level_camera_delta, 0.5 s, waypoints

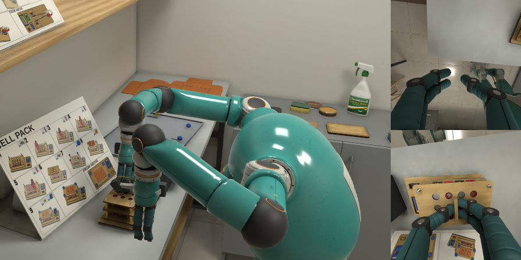R -158 760 1243, -4 100 -7, -28 -8 -96, 2, tips 0 -10 146, 12 10 147, -12 10 147. L -75 687 935, 0 100 0, 14 0 99, 17, tips 0 18 145, 12 -17 146, -12 -17 147. Base. Camera 858, 2 41 91, 100 -6 0

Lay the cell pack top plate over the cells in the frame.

R500503500499500500521t500491499i500512500m500512500 L499500500500500500499t500500500i500500500m500501500 B500500500
